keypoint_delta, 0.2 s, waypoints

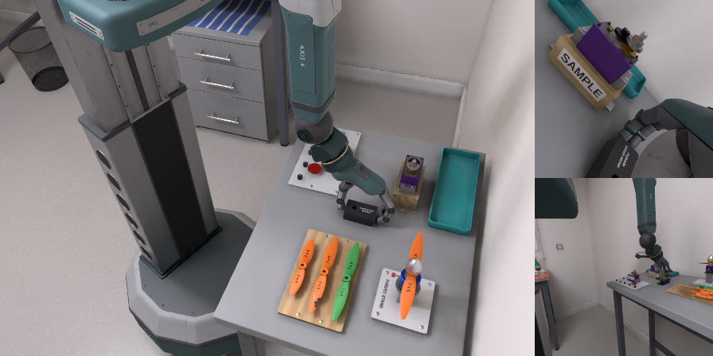R 150 821 628, -5 99 -10, 93 0 -37, 71, tips 15 3 124, 24 90 125, 6 90 125. Base. Camera 844, -5 75 66, 100 6 0

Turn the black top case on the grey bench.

R500487500504500498496500502t500500500i500500500m500501500 B500500500
